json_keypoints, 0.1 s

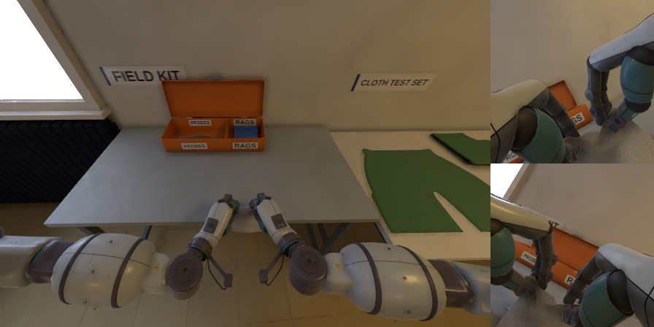R 523 -37 888, 61 31 -73, 72 19 67, 0, tips 23 50 152, 30 70 154, 6 68 154. L 521 42 885, 65 -29 -70, -69 16 -70, 0, tips 22 -52 151, 29 -71 153, 6 -70 153. Base. Head 0 45. Camera 196 0 1447, 71 0 -71, 0 -100 0
{"right": {"points": [450.3, -73.5, 975.5, 515.9, -38.4, 880.9, 530.3, -34.7, 894.3], "thumb": [22.7, 50.0, 151.9], "index": [30.1, 70.0, 154.4], "middle": [5.6, 68.4, 153.6]}, "left": {"points": [442.5, 76.3, 969.1, 513.6, 43.3, 877.7, 527.4, 40.1, 891.8], "thumb": [22.2, -51.6, 150.5], "index": [28.9, -71.2, 153.4], "middle": [6.2, -69.9, 152.7]}, "base": [0.0, 0.0, 0.000], "head": [0.001, 0.786]}

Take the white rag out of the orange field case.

{"right": {"points": [465.4, -72.8, 985.8, 520.8, -38.6, 884.5, 536.4, -34.8, 896.4], "thumb": [24.4, 67.9, 144.8], "index": [29.3, 55.1, 148.4], "middle": [6.1, 62.1, 150.6]}, "left": {"points": [456.6, 76.3, 978.1, 518.6, 43.3, 880.3, 533.8, 40.1, 893.0], "thumb": [23.3, -65.6, 145.0], "index": [29.4, -59.8, 149.2], "middle": [5.8, -66.5, 150.9]}, "base": [0.0, 0.2, 0.000]}
